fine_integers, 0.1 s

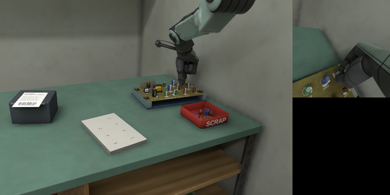R 778 -200 835, 3 -3 -100, 61 -79 4, 2, tips 20 41 148, 22 70 150, 8 54 76, -14 52 68. Camera -141 365 1177, 85 -36 -38, -37 -93 5
77820,-19974,83465,29337,10056,246,208,1961,4075,14840,2190,6966,15038,803,5420,7587,-1353,5160,6758

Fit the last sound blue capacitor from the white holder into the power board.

77820,-19977,83358,29322,10082,213,60,2010,4374,14790,2240,6615,14937,798,5337,7629,-1348,5076,6813
